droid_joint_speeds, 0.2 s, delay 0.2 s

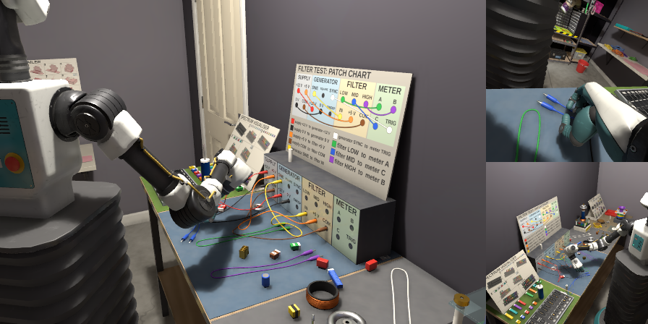R joints 14 31 87 79 -113 -71, 343 -294 39, -31 12 -94, 1 99 12, 3, tips 18 34 106, 18 60 108, 6 43 74, -10 40 66, -21 39 60. Torso joints 446. Base. Camera -745 -665 637, 93 18 -32, 18 -98 -3

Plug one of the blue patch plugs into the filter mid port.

[-0.36, 0.05, 0.19, 0.02, 0.49, 0.14, 0.97, 0.000, 0.000, 0.000, 0.000, 0.000, 0.000, 0.000, 0.000, 0.000, 0.000, 0.000, 0.000, 0.000, 0.000, 0.000, 0.000, 0.000, 0.000, 0.00]
